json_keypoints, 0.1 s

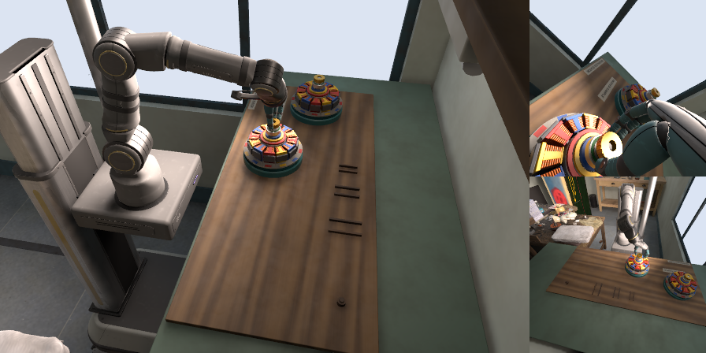R 411 148 142, 0 -1 -100, 12 99 -1, 36, tips 13 15 105, 20 64 105, 5 64 106. Base. Camera 545 -699 765, -13 71 -69, 98 18 0
{"arm": {"points": [411.3, 149.7, 261.5, 407.3, 120.2, 141.9, 414.3, 176.2, 141.1], "thumb": [12.7, 15.0, 104.7], "index": [19.9, 64.0, 105.4], "middle": [5.1, 64.0, 105.6]}, "base": [0.0, 0.0, 0.000]}

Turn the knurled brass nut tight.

{"arm": {"points": [411.0, 148.8, 261.2, 425.8, 123.9, 141.4, 396.3, 172.4, 141.1], "thumb": [12.4, 14.6, 104.7], "index": [19.9, 63.9, 105.4], "middle": [5.1, 63.8, 105.6]}, "base": [0.0, -0.1, 0.000]}
